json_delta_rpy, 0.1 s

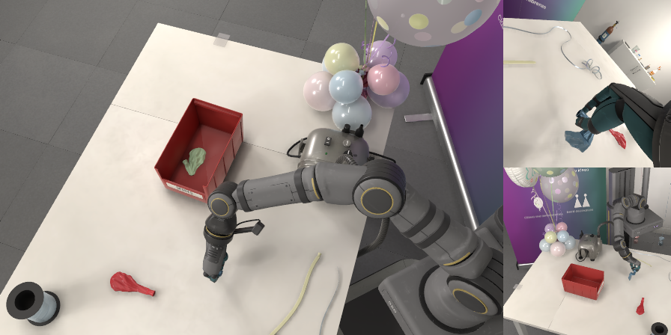R 494 -289 90, 0 0 -100, 77 64 0, 3, tips 13 29 104, 13 51 105, 5 38 53. Camera 516 20 1184, -17 -42 -89, -90 43 -3

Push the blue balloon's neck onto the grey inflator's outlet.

{"arm": {"grip": 0.00}}
